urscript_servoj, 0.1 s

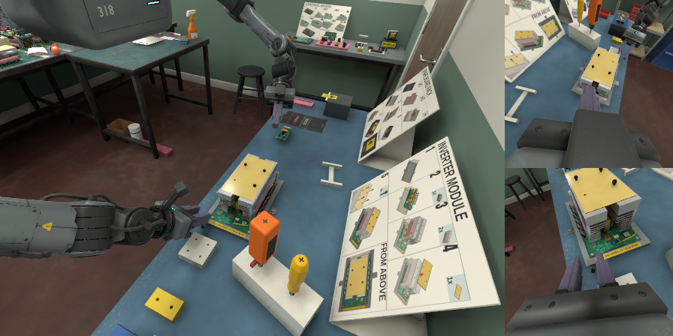R joints 28 64 -85 109 -13 6 -150, 301 -142 56, 16 77 -62, 98 -21 0, 28. L joints 0 67 -30 113 -37 17 33, 375 199 176, 22 -84 -50, -97 -26 0, 0. Torso joints 515. Base. Camera 579 -473 584, -29 70 -65, 91 41 4
servoj([0.4872, 1.1103, -1.4810, 1.9029, -0.2282, 0.1033, -2.6190]) # right
rq_move(179) # right
servoj([-0.0065, 1.1631, -0.5180, 1.9685, -0.6463, 0.3035, 0.5757]) # left
rq_move(255) # left
set_torso([0.515])
set_base([0.000, 0.000, 0.0000])

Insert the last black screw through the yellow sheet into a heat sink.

servoj([0.4920, 1.1002, -1.4955, 1.8839, -0.2182, 0.1111, -2.6215]) # right
servoj([-0.0062, 1.1616, -0.5192, 1.9661, -0.6463, 0.3042, 0.5734]) # left
